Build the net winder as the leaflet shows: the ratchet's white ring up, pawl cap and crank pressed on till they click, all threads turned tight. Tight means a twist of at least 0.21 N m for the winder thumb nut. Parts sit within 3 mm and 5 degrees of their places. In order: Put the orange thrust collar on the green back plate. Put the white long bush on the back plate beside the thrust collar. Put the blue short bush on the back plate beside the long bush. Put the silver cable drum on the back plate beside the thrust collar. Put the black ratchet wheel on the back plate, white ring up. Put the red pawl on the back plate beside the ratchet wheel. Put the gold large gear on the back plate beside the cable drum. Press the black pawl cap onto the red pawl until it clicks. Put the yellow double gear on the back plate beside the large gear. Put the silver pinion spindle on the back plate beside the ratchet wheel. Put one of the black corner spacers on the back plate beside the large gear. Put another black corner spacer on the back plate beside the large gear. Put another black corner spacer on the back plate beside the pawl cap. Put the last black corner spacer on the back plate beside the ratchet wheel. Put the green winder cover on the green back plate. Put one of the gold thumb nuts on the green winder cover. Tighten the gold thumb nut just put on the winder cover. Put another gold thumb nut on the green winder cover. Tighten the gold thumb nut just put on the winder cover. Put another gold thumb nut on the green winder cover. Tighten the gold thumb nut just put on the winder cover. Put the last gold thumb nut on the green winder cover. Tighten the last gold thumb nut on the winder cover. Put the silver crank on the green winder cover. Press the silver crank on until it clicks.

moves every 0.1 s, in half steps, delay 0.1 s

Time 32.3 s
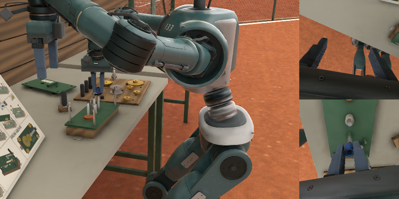C521 R454612565500600500400500506017e475553637 L437564463500600500507500600080e490535416

R500516500
R500516500
R500526500
R500536500
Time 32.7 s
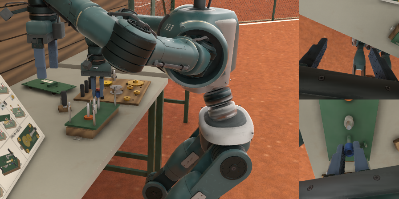C521 R454616565500600500400500506017e475555637 L437564463500600500507500600080e490535416

R500544500
R500546500
R500540500
R500528500
